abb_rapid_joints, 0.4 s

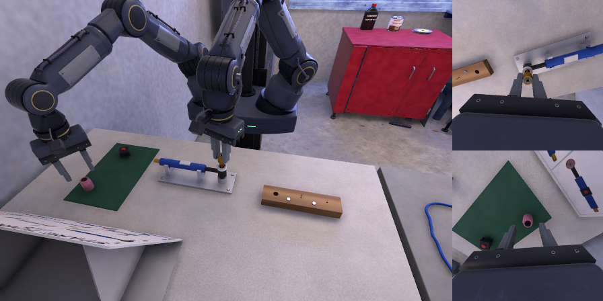R joints 1 51 -22 54 -3 72 111, 614 -350 73, 0 0 -100, 82 -57 0, 48. L joints -55 55 -52 81 23 67 164, 505 24 107, 0 0 -100, -37 -93 0, 20. Torso joints 502. Base. Camera 944 154 519, -73 -19 -65, -24 97 -2
T_ROB_R: MoveAbsJ [1.0,50.9,-21.8,53.6,-2.7,72.5,111.3], vmax, fine, tool0;
T_ROB_R: g_MoveTo 48.4;
T_ROB_L: MoveAbsJ [-55.5,54.8,-52.3,80.8,23.2,66.6,164.1], vmax, fine, tool0;
T_ROB_L: g_MoveTo 19.8;
Set_torso [502.1];
Set_base [0.0,0.0,0.0];

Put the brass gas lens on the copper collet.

T_ROB_R: MoveAbsJ [1.0,50.8,-21.8,53.7,-2.7,72.4,111.3], vmax, fine, tool0;
T_ROB_L: MoveAbsJ [-55.1,55.6,-51.8,81.9,23.7,64.8,163.7], vmax, fine, tool0;
T_ROB_L: g_MoveTo 0.0;
Set_base [0.0,0.1,0.0];
